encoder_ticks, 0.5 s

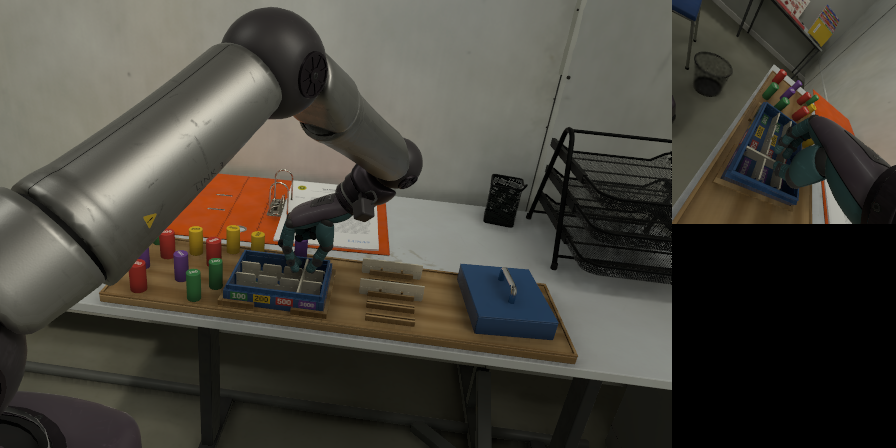R joints 37 66 2 54 -142 -79 53, 592 -237 69, 6 7 -100, 23 97 8, 9, tips 15 34 124, 24 58 125, 6 59 125, -10 43 56, -22 41 51. Torso joints 625. Base. Camera -205 -222 538, 90 -7 -44, -4 -100 8
2465,2801,2069,2659,434,1146,2650,9,15,34,124,24,58,125,6,59,125,-10,43,56,-22,41,51,625,0,0,2048

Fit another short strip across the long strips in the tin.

2508,2731,2060,2758,514,1279,2764,12,15,33,124,24,60,125,6,60,125,-10,40,65,-21,40,56,626,0,0,2048
